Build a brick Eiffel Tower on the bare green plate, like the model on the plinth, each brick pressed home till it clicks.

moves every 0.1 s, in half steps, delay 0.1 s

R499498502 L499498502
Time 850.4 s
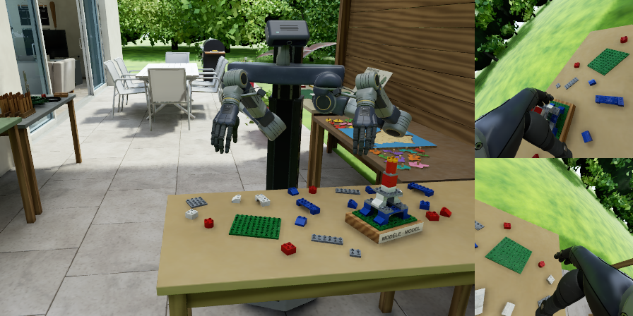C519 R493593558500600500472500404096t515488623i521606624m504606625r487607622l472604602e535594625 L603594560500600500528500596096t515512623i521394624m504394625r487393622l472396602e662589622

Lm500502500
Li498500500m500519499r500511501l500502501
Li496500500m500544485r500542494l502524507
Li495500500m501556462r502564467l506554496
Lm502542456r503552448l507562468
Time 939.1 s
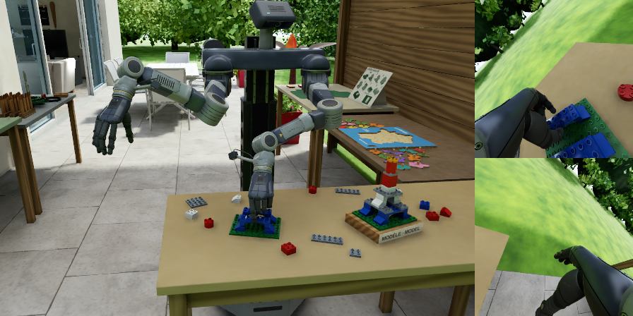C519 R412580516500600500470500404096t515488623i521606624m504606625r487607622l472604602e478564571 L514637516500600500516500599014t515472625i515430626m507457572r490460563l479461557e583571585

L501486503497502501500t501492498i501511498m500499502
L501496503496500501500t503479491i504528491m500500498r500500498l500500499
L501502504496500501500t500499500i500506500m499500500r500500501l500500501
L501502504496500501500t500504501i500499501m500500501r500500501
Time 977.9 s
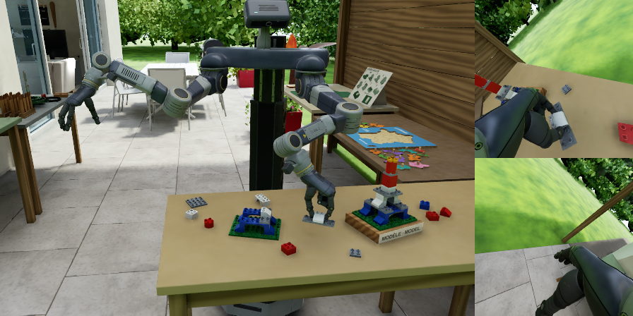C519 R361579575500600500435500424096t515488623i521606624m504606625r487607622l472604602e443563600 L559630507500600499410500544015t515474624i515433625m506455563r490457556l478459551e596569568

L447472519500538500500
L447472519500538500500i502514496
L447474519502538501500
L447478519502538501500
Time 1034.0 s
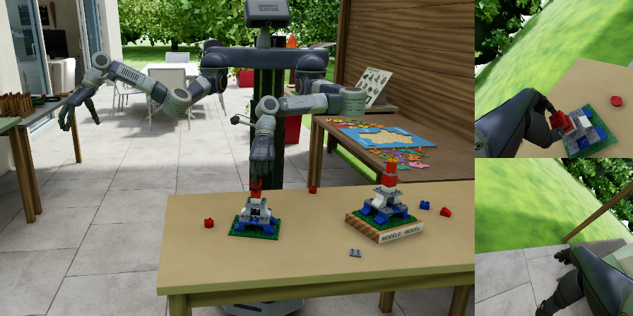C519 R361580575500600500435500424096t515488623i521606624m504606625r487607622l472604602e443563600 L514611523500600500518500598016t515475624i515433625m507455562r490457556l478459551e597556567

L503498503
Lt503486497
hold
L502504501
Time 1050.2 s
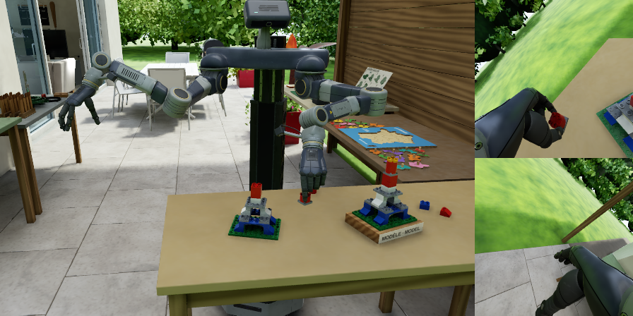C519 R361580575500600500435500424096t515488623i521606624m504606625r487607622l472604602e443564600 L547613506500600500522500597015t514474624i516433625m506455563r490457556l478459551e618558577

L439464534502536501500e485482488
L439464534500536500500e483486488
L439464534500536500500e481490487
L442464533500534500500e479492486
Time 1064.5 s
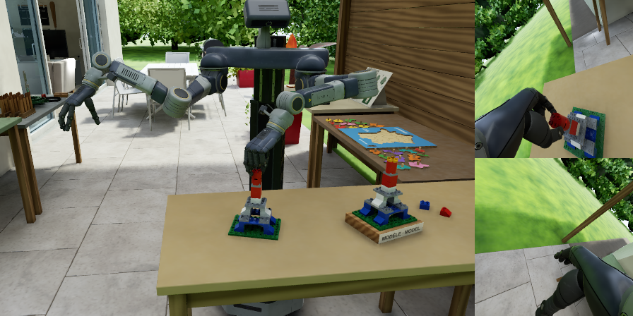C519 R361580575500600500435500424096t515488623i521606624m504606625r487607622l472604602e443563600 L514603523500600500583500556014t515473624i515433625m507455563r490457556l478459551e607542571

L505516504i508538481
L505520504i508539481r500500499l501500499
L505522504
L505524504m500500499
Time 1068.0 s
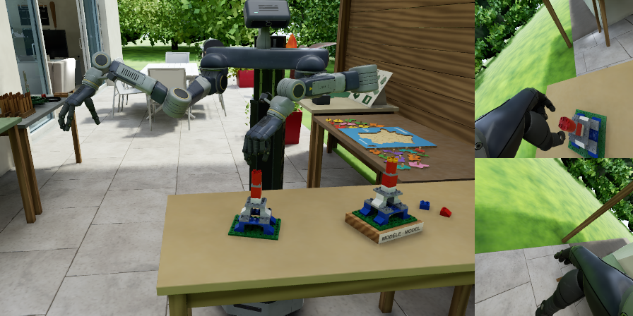C519 R361580575500600500435500424096t515488623i521606624m504606625r487607622l472604602e443563600 L514593523500600500583500556028t515483625i515424625m507456574r490459566l479460560e607538572

L501498503
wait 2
Lt500501500i500498501
Lt500507501i500491502
Lt500517501i500481501
Lt500525499i500476498
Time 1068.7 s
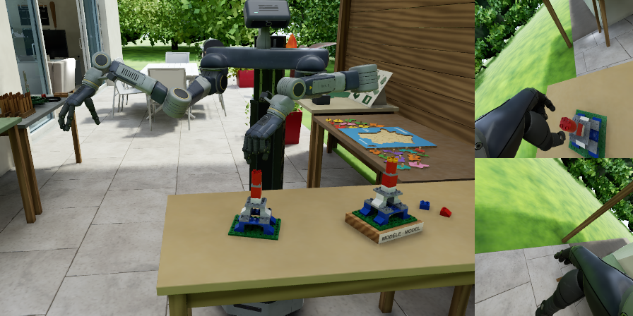C519 R361580575500600500435500424096t515488623i521606624m504606625r487607622l472604602e443564600 L514592523500600500583500556034t514486625i515418627m507456574r490459566l479460560e607537572

Lt501523497i501480497
hold
hold
hold
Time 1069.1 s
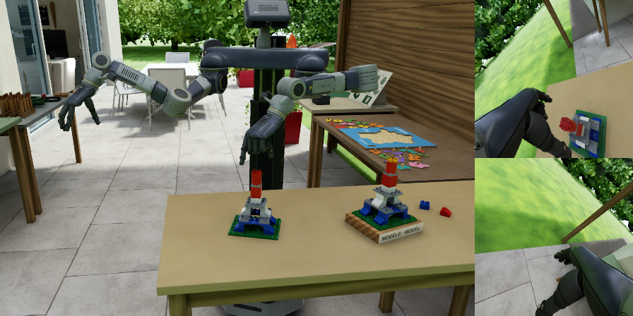C519 R361580575500600500435500424096t515488623i521606624m504606625r487607622l472604602e443564600 L514592523500600500583500556071t515511623i516394624m507456574r490459566l479460560e607537572

hold
L520504509500506500500t499486502i499508502
L541510516500512500500t500483500i500511502
L564516523500518500500t500484497i500511501e553528525
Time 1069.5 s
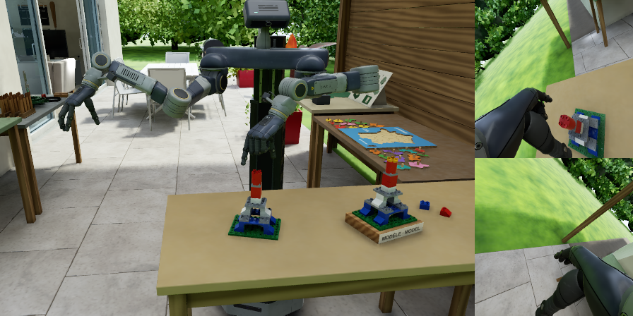C519 R361580575500600500435500424096t515488623i521606624m504606625r487607622l472604602e443564600 L518593525500600500585500552058t515502624i515401626m507456574r490459566l479460560e611539574

L580522530500524500500t500489491i500512495e564534535
L592524534500528500500t501488484i500510491e568544543
L596526536500530500500t501490486i501513483e566550549
L597528536502530501500t500495491i501510486e560546553
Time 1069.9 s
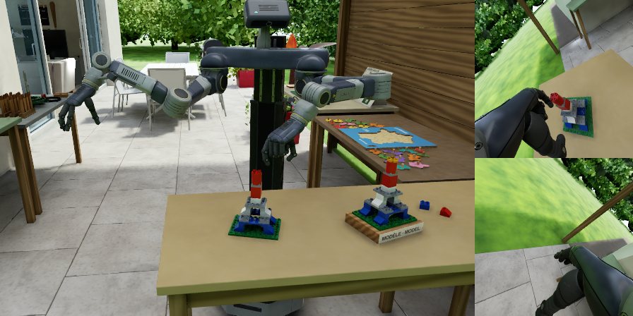C519 R361580575500600500435500424096t515488623i521606624m504606625r487607622l472604602e443563600 L538599531500600500594500534034t516485610i516417616m507456574r490459566l479460560e626548584

L597526538502530501500t499500499i500501499
L595526538500530500500t500495498i499501502m500500499r500500498l500500499
L596526536501530498500t500499500i499499500m500500501r500501500l500501500
L597528536501530498500t500496498i500505495m500500499r500500499l500500499e533528552
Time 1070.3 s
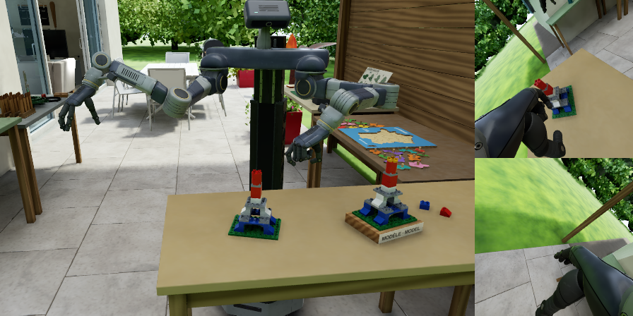C519 R361579575500600500435500424096t515488623i521606624m504606625r487607622l472604602e443564600 L559605539499600500599500513028t516482607i515422612m507456574r490460566l479461559e637558596

L597528536501530498500t500495499i501507495m500500497r500500497l500500497e529520550
L596528536501530498500t500500499i500499499m499500500r500500501l500500501e522522546
L596526536500530500500t500498499i500501498m500500501r500500501l500500501e518518540
L597528536501530498500t500503501i500498500e515514537
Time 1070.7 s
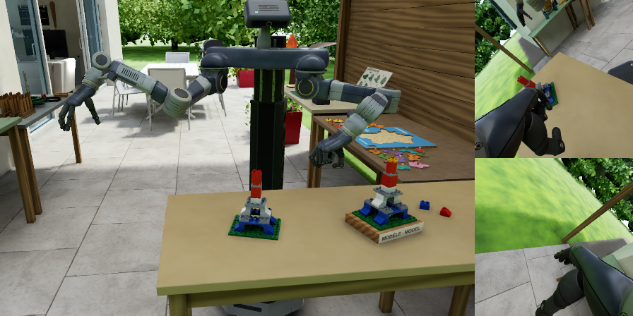C519 R361579575500600500435500424096t515488623i521606624m504606625r487607622l472604602e443563600 L580611546499600500600501490025t516480606i516424608m506456573r490460566l479461559e642563607

L597528536501528498500m500500501e512510532
L596526536501528498500e510506531
L596528536501530498500t500501500e508506526
L594532535501530498500e505504517
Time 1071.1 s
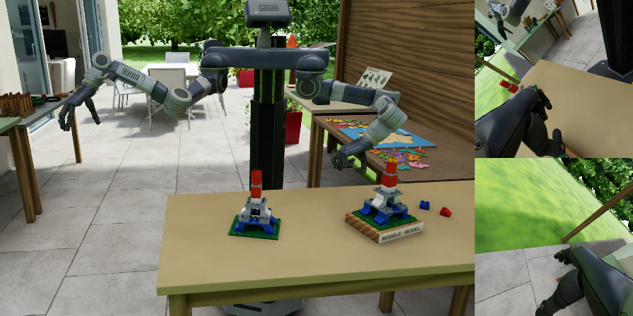C519 R361579575500600500435500424096t515488623i521606624m504606625r487607622l472604602e443563600 L601617554500600500595500469027t516482607i516424608m506456574r490460566l478461559e645565615

L592538534501528498500e504506514
L586548532500528500500e501508509
L582556531500526500500
L582558531501526498500
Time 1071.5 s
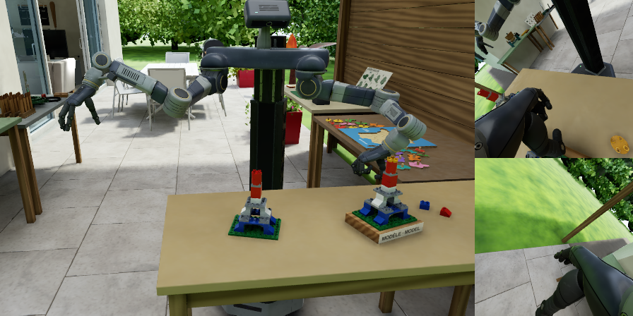C519 R361579575500600500435500424096t515488623i521606624m504606625r487607622l472604602e443563600 L620628561499600500587501450027t516482607i516424608m506456574r490460566l478461559e646567618

L580558530501526498500
L573556528501522498500
L562556524499520497500e495510490
L543548517498514499500e495508490
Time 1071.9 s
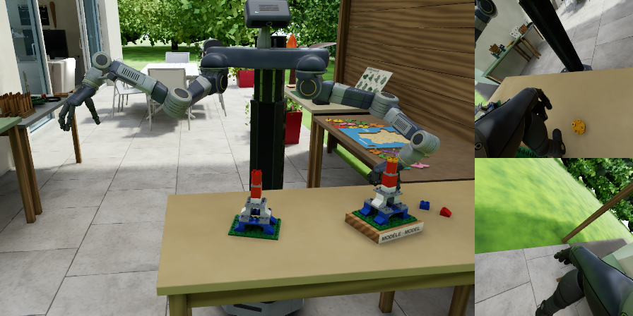C519 R361579575500600500435500424096t515488623i521606624m504606625r487607622l472604602e443564600 L637641566500600500577500436027t516482607i516424608m506456574r490460566l478461559e645570618

L524538511500508500500
L511524506
L502510501
L500502500
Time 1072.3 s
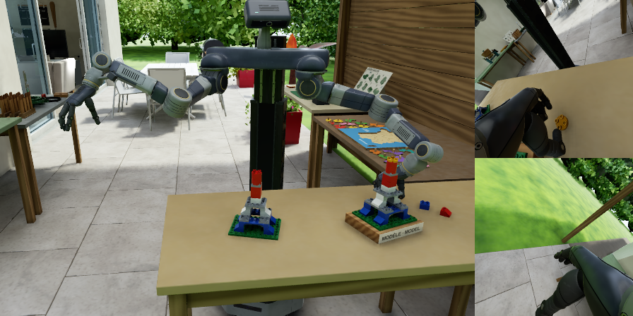C519 R361579575500600500435500424096t515488623i521606624m504606625r487607622l472604602e443564600 L640647567500600501575501434027t516482607i516424608m506456574r490460566l478461559e644573616

L499500502
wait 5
L497498501
hold
hold
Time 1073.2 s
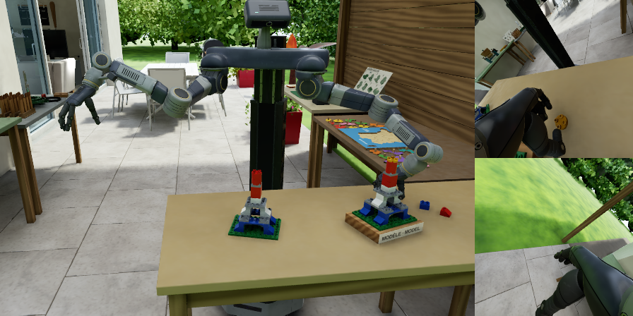C519 R361579575500600500435500424096t515488623i521606624m504606625r487607622l472604602e443564600 L640647567500600501575500434027t516482607i516424608m506456574r490460566l478461559e644573616

hold
L497510501500492500500
L497522501500486500500
L497528503500488500500
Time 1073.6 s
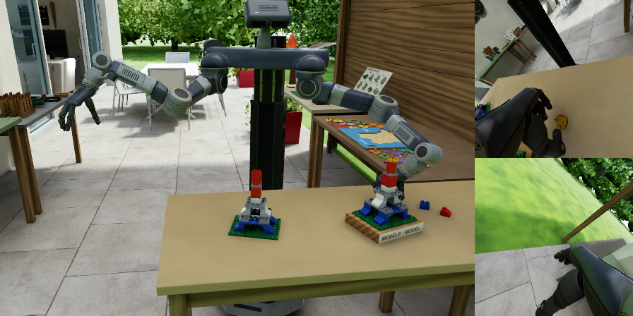C519 R361580575500600500435500424096t515488623i521606624m504606625r487607622l472604602e443564600 L640649567500600501578501438027t516482607i516424608m506456574r490460566l478461559e643574617

L499526504
L499522502
L499518502
L499514502
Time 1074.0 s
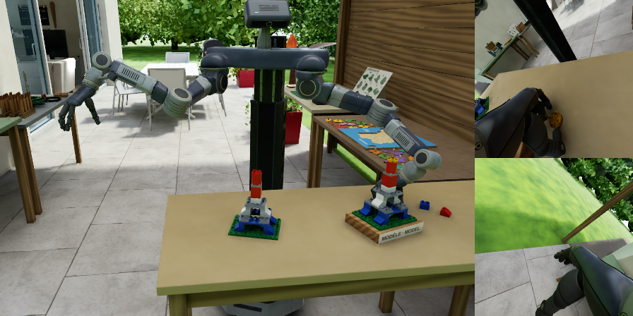C519 R361579575500600500435500424096t515488623i521606624m504606625r487607622l472604602e443564600 L640655567500600501580501440027t516482607i516424608m506456574r490460566l478461559e642577616

L499512502t501496500i501504500
L499512502t501491500i501508500
Lt500497500i500503500m500500499r500500499
Lt500495499i500504499m500500497r500500497l501500498
